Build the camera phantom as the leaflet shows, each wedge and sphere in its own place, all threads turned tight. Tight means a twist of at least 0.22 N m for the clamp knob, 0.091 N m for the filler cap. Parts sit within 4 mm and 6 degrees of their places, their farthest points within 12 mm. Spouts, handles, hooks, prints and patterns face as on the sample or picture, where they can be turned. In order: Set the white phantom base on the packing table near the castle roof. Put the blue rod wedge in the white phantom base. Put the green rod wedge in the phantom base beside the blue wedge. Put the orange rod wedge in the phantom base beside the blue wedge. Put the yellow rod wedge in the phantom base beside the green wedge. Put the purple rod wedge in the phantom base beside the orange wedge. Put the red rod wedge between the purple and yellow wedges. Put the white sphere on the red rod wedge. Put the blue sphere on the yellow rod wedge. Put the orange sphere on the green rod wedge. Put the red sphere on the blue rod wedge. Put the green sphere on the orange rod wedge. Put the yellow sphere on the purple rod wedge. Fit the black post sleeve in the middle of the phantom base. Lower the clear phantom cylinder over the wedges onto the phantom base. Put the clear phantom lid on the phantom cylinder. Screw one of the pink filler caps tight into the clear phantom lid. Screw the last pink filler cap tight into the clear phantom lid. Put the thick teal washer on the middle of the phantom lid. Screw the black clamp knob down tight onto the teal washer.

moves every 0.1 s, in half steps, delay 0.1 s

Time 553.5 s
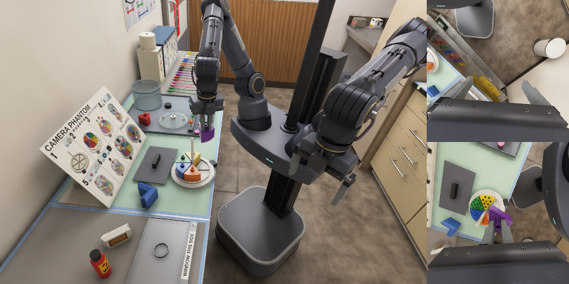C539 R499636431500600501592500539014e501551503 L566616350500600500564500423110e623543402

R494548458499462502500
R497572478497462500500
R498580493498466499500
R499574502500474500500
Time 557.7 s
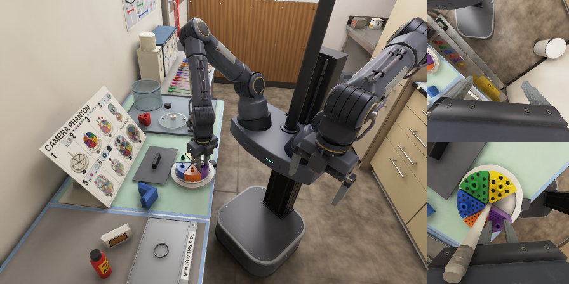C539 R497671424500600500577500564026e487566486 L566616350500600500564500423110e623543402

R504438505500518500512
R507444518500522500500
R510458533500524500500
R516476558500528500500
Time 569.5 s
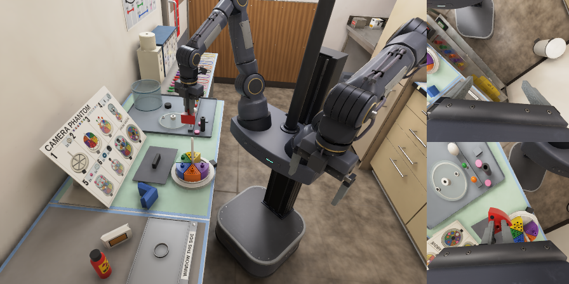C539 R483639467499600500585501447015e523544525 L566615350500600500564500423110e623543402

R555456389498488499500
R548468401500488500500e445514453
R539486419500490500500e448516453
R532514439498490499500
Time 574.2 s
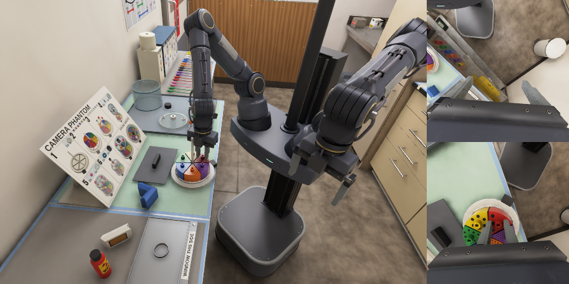C539 R496670435500600500591500459026e491560493 L566616350500600500564500423110e623543402

R499444514500526500500
R498458529500528500500
R493476552500530500500
R490492573500532500500
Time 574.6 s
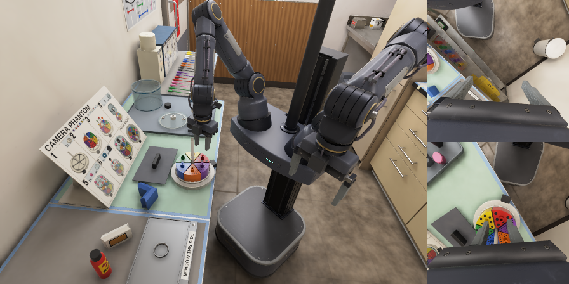C539 R496659439500600500581500441047e498554501 L566615350500600500564500423110e623543402

R487500596500538500500
R482504615500546500500
R482506622500548500500
R482506625500550500500
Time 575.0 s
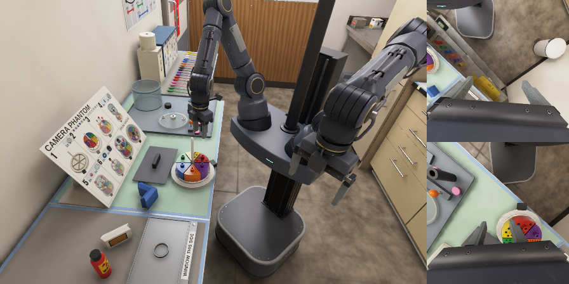C539 R492660461500600500559500420050e508549515 L566615350500600500564500423110e623543402

R481504629500552500500
R483504628501550498500
R483506628503550500500
R481506627502550501500
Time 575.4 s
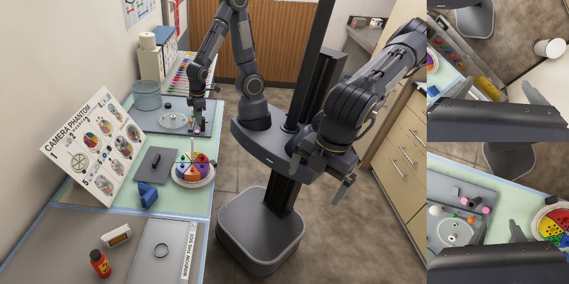C539 R488661492500600500520500402050e527544527 L566615350500600500564500423110e623543402

R481504627500550500500
R481504624500550500500
R482504615503544500500
R485504599503538500500
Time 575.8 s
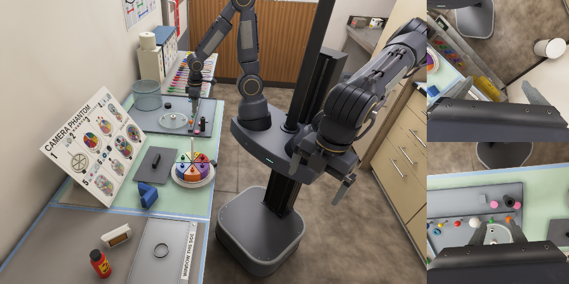C539 R485662516500600499487499401050e532543527 L566615350500600500564500423110e623543402

R488504579502532501500
R492508557502524501500
R496520532502518501500
R497532513500514500500
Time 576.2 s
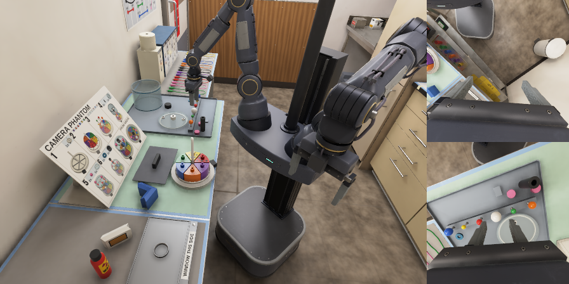C539 R483664531500600500465500406050e531543527 L566615350500600500564500423110e623543402

R500532503501508498500
R502522501
R502512501
hold
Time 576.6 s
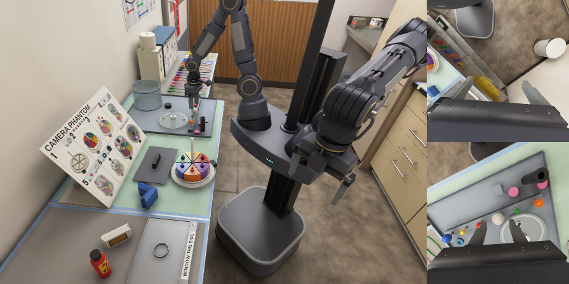C539 R482670532500600500460500408050e523545528 L566615350500600500564500423110e623543402

hold
hold
R503508500499500502493
R503516500
R503526500
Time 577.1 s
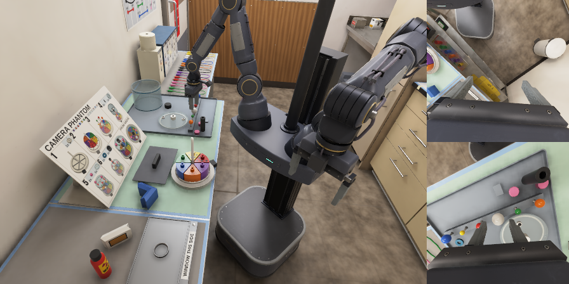C539 R482671532500600500460500408050e522545528 L566615350500600500564500423110e623543402

R503532500
R503530500
R503520500
hold
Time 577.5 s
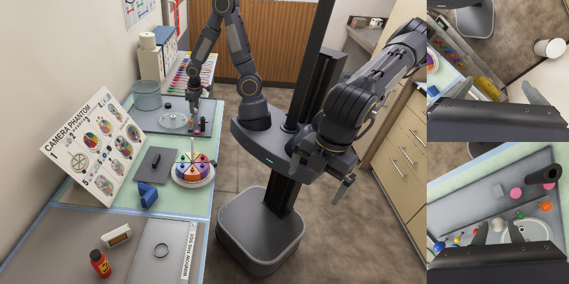C539 R483678532500600500460500408043e515548528 L566615350500600500564500423110e623543402

R502502501
R502500501
R502498501500500500460
R502498501500500500460
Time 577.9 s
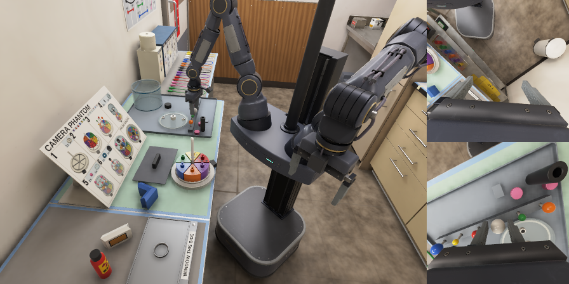C539 R483679532500600500460500408043e514549528 L566615350500600500564500423110e623543402

R502498501500500500460
hold
hold
R503500500500500500469
hold
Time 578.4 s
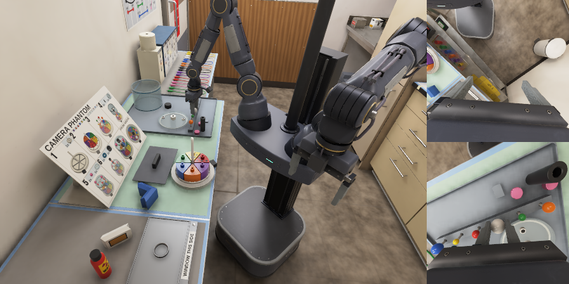C539 R483679532500600500460500408030e514549528 L566615350500600500564500423110e623543402

hold
hold
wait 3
R502490501
R502476501
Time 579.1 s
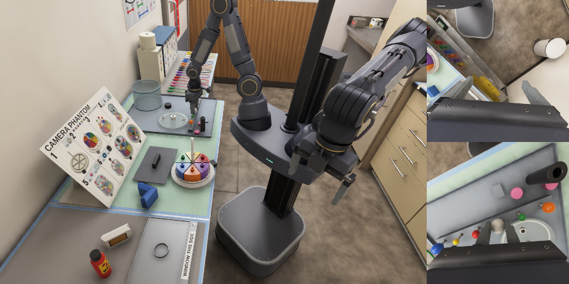C539 R483679532500600500460500408030e515548528 L566615350500600500564500423110e623543402

R500454500500492500500
R501438498500484500500
R503440490500480500500
R505452476500474500500
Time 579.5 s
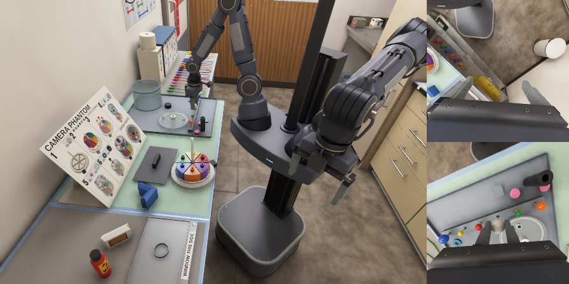C539 R483670532500600500466500406030e524545527 L566615350500600500564500423110e623543402

R510468454500470500500
R512480429500466500500
R516484404500458500500
R518482388499452502500
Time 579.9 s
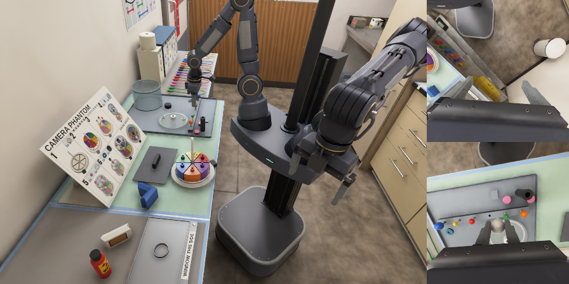C539 R484662519500600501491501400030e534542527 L566615350500600500564500423110e623543402

R521482380498448499500
R520482375498446499500
R521480370498446499500
R520480372498446499500
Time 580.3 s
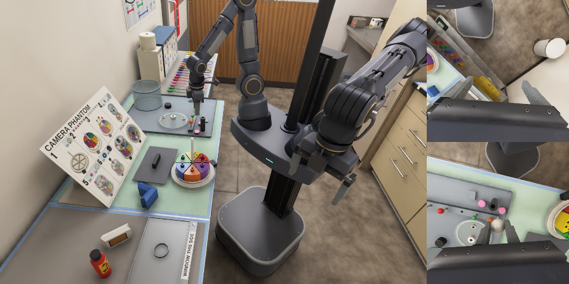C539 R488658496500600501526501403030e531543528 L566615350500600500564500423110e623543402

R520482372498446499500
R521480370498446499500e425516463
R521480370497444500500
R521482377497448500500
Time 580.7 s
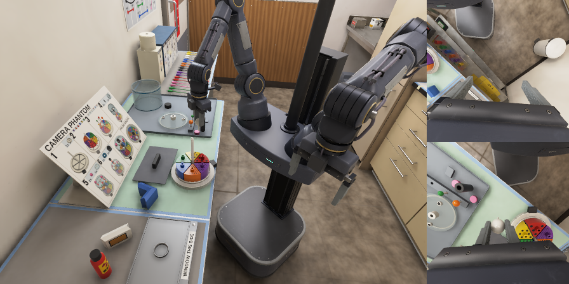C539 R492654464500600501566501425030e513547519 L566615350500600500564500423110e623543402

R519482386498452499500
R517484402500458500500
R513490427500466500500
R509498449498476499500
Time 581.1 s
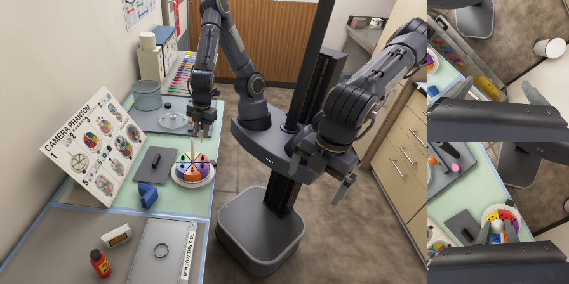C539 R495650443500600501586501449030e504550509 L566615350500600500564500423110e623543402

R505514471497480500500
R503528490499484502500
R503530500500492500500
R502522501
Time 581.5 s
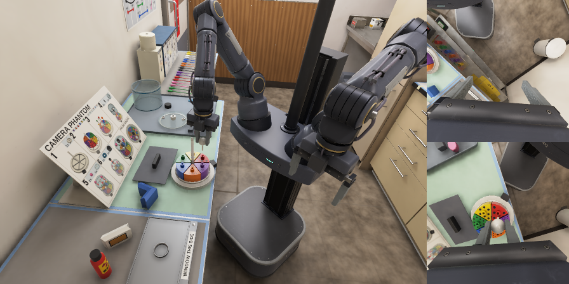C539 R496653435500600500593500464030e499553502 L566615350500600500564500423110e623543402

R500512503
R500504503
hold
hold
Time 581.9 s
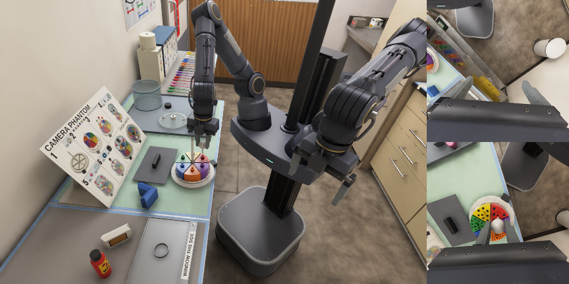C539 R496657435500600500594500465030e497555500 L566615350500600500564500423110e623543402

hold
R500508503
R501516506
R501518506
R500516503
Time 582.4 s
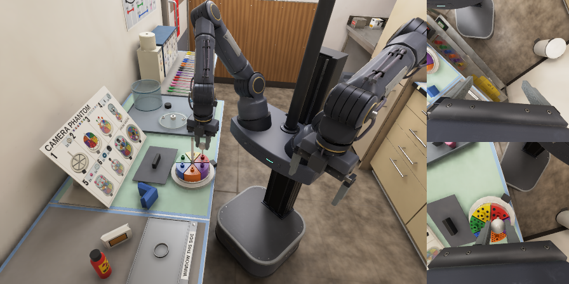C539 R496659435500600500594500465030e497555500 L566615350500600500564500423110e623543402

R502518501
R502520501
R500522503
R500520503
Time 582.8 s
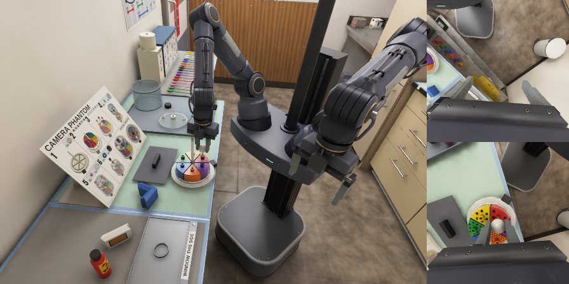C539 R496662435500600500594500465030e495556498 L566615350500600500564500423110e623543402

R500512503
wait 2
R500510503500500500510
R500510503500500500507
hold
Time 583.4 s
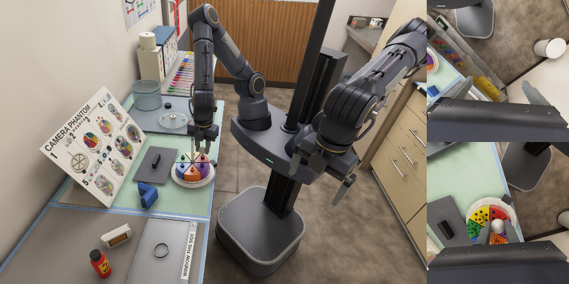C539 R496664435500600500594500465030e495557497 L566616350500600500564500423110e623543402

hold
hold
hold
hold
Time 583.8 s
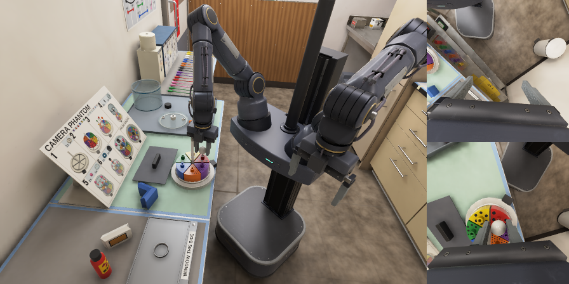C539 R496666436500600500594500465037e494557496 L566616350500600500564500423110e623543402

hold
hold
R502486501
R502472501
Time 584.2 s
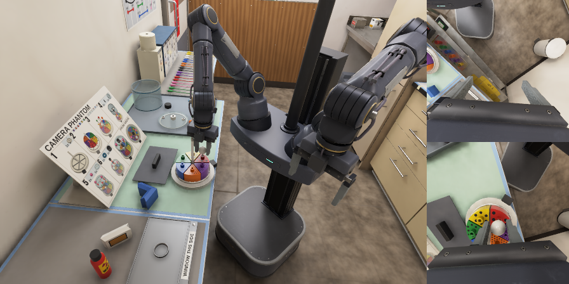C539 R496664435500600500594500465037e495557497 L566615350500600500564500423110e623543402

R500452503500510500500
R501440506500520500507
R499444517500526500500
R498462536500526500500
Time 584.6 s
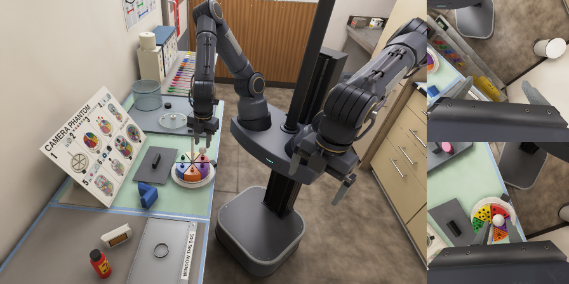C539 R496654436500600500590500456037e499553501 L566615350500600500564500423110e623543402

R495484562500528500500
R494500586500532500500
R492508610500538500500
R490510625500542500500
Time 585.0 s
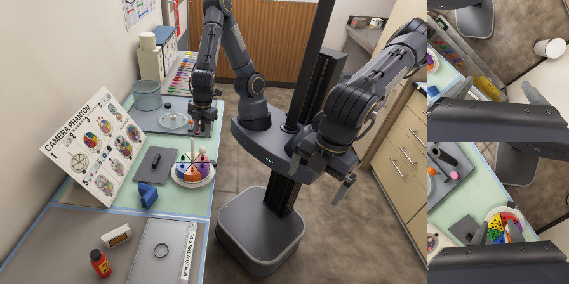C539 R495652451500600500577500436044e507548512 L566615350500600500564500423110e623543402

R489512635500546500500
R489512635500546500500
R489512633501544498500
R491512634503544500500
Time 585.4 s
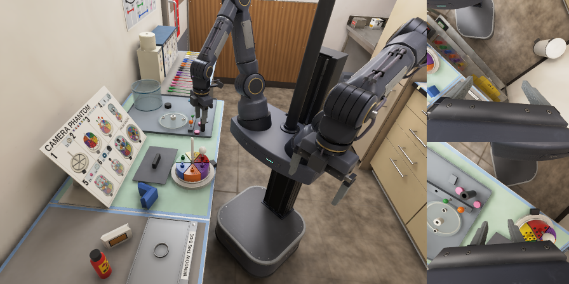C539 R493655480500600499551499414044e526544526 L566615350500600500564500423110e623543402

R491512634502546501500
R488512637502546501500
R488512637500546500500
R487512636501546498500
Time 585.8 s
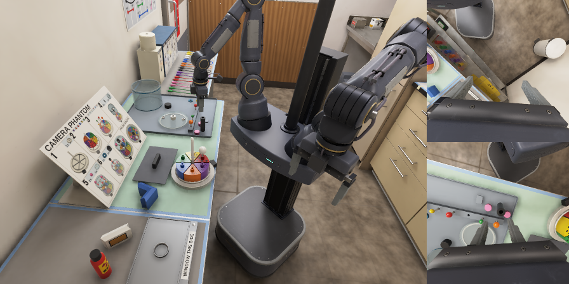C539 R491658509500600499519499402044e541542529 L566615350500600500564500423110e623543402

R487510639503546500500
R487512639503546500500
R488512637502546501500
R487512639502546501500
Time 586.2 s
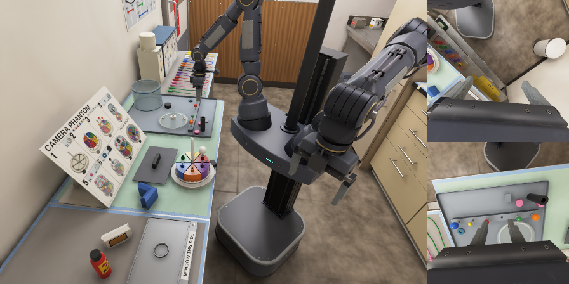C539 R489660542499600499479499402044e536542526 L566615350500600500564500423110e623543402

R487512631503544500500
R489512620501540498500
R491510594501532498500
R493510568503524500500
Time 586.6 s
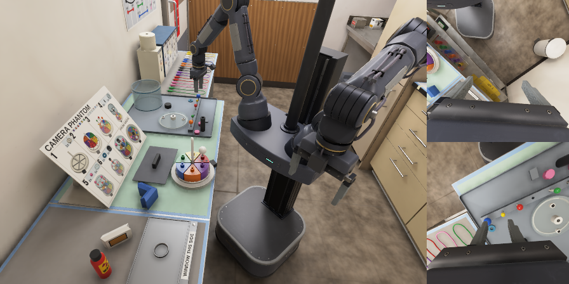C539 R487663567500600499451499413044e522546529 L566615350500600500564500423110e623543402

R497522540502518501500
R500532520500514500500e469518517
R501532506500508500500
R500524500
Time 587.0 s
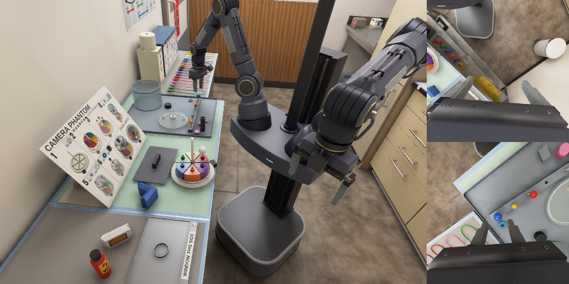C539 R486668573500600499442500418044e516549531 L566615350500600500564500423110e623543402

R501514498
R503506500
hold
hold
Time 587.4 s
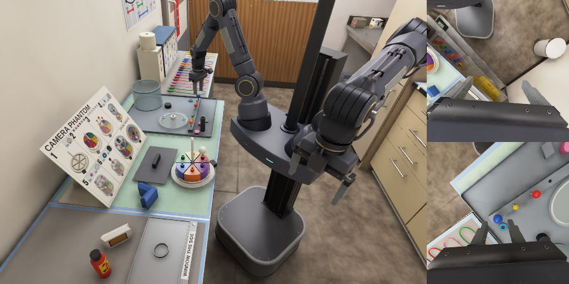C539 R486671573500600500442500418044e513551533 L566615350500600500564500423110e623543402

hold
hold
hold
R501500498
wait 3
R503506500500500500493
R503514500
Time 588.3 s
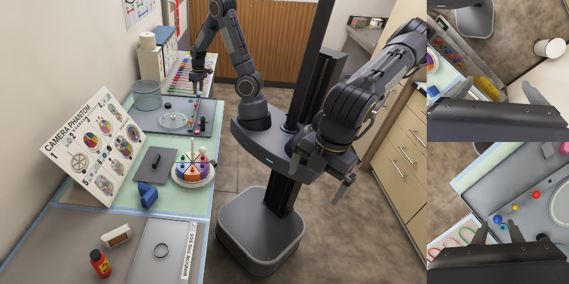C539 R486671572500600500442500418044e513551533 L566615350500600500564500423110e623543402

R504524498
R504530498
R503526500
R500518500
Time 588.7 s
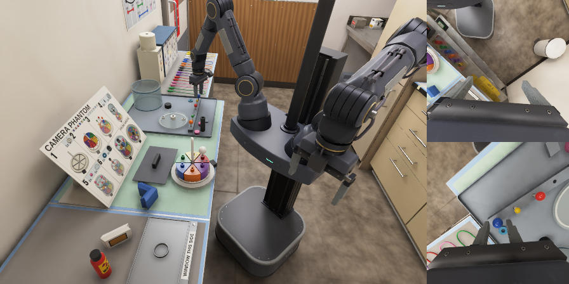C539 R486677572500600500442500418037e509554535 L566615350500600500564500423110e623543402

hold
R503502500
R503500500502500501463
hold
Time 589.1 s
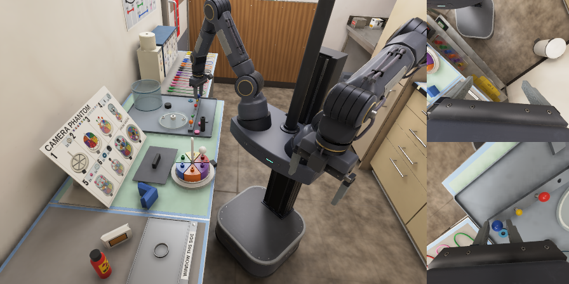C539 R486679572500600500442500419037e508554535 L566615350500600500564500423110e623543402

R502498501
hold
hold
hold
